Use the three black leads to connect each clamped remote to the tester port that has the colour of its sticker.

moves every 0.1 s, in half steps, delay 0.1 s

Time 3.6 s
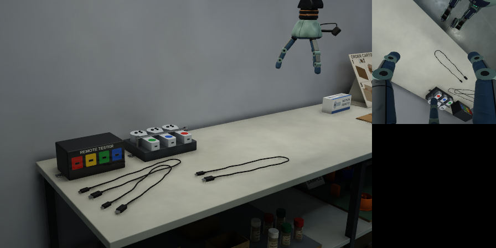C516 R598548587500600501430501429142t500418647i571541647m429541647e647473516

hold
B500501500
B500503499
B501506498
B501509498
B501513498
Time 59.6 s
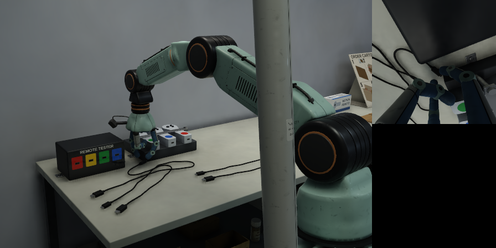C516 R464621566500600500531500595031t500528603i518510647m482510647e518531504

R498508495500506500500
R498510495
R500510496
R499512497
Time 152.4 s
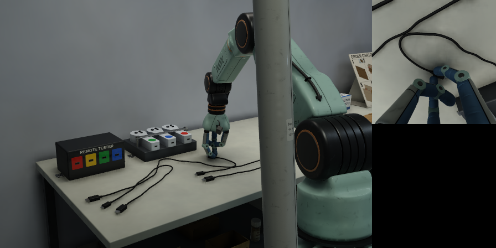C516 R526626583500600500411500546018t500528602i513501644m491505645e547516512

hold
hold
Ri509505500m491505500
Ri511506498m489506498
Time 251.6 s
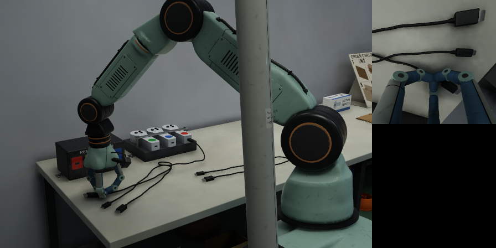C516 R444629511504600503412505452000t500492633i507503634m494503634e502508487

Rt500524478i470484462m528485463
Rt500524476i469484460m529484461
hold
Rt500523477m530484462
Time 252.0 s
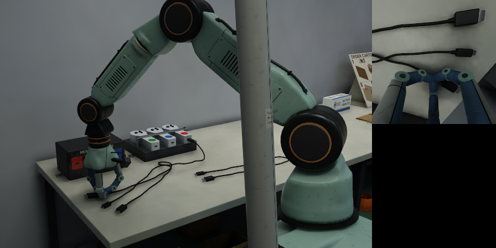C516 R445629511504600502413505452000t500494633i507503634m494502633e502508487

hold
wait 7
R500498500
R500494500
R500488500
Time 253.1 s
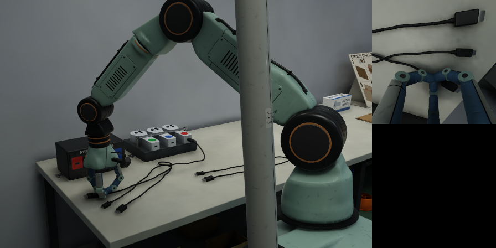C516 R445629511504600502412505452000t500495633i507503634m494502633e502508487

R500482500
R500478500
R500476500
R500480500
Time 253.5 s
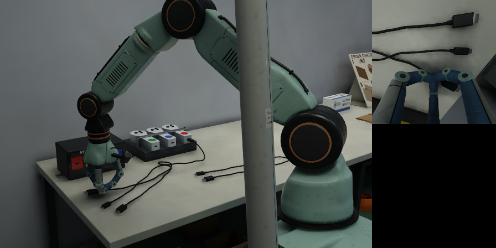C516 R445626511504600502412505452000t500495633i507503634m494502633e504506487

R500484500
hold
hold
R500500500
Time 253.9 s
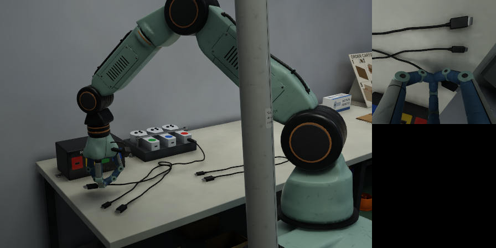C516 R445622511504600502412505452000t500495633i507503634m494502633e505504486

hold
R498500499500502500500
R493496492500508500500
R486494484500516500500
R480490481500526500500
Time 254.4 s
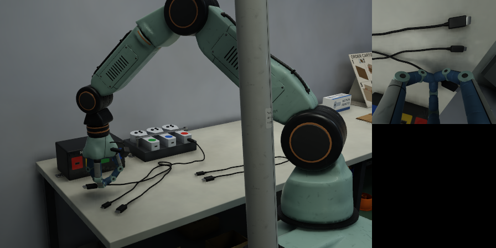C516 R444622510504600502411505454000t500495633i507503634m494502633e505504486

R479490480501536498500
R479488485501542498500
R478488491502544496500
R481490497500546496500
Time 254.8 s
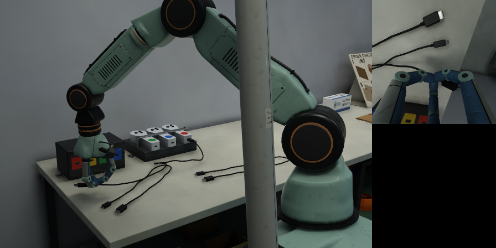C516 R440620506505600501403506478000t500495633i507503634m494502633e503505484

R485494504500548496500
R489494508499548497500
R491494509499546497500
R492496512499546497500
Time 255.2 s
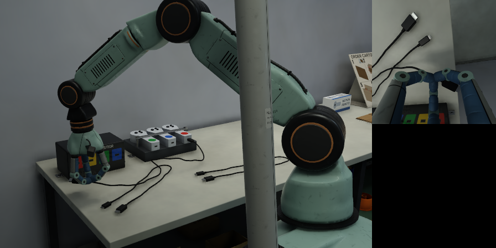C516 R436618507509600499401509514000t500495633i507502634m494502633e500508484

R491496513499546497500
R489496517497548496500
R490496520497548496500
R491498527497546496500
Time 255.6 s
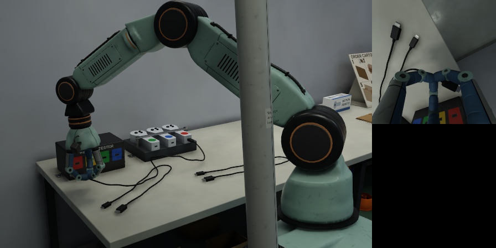C516 R434617509510599494413511549000t500495633i507502634m494502633e499512487

R488498532497546496500
R487502538499542497500
R488504537498536499500
R491506536500528500500
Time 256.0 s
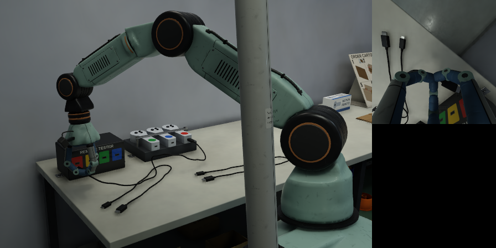C516 R431616516510599489435514575000t500495633i507502634m494502633e497517491

R494506530502518501500
R496504516
R499502506500502500500
hold
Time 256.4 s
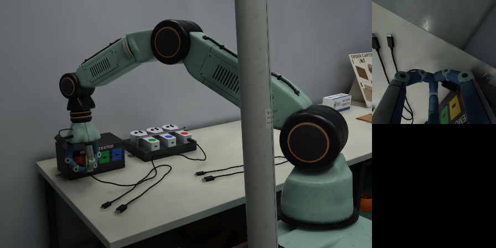C516 R430618522508599488447514584000t500495633i507502634m494502633e497521494

R500500500
hold
hold
R499500502498500504500
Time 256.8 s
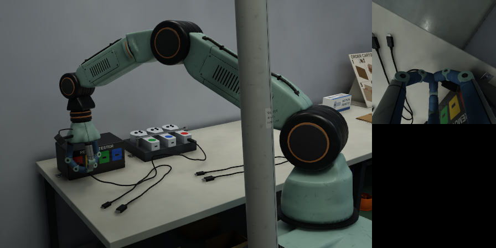C516 R430618522508599488447515584000t500495633i507502634m494502633e497522494

R499498502495500506500
R498498504491500509500
R498498504489500512500
R498498504490500515500
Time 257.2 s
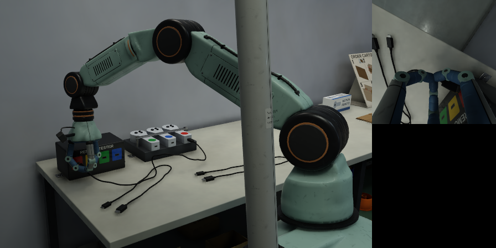C516 R429617523503599483446516583000t500495633i507502634m494502633e498521496

R500498504489500517500
R498500504488500514500
R499500506489500512500
R496500507493500510500
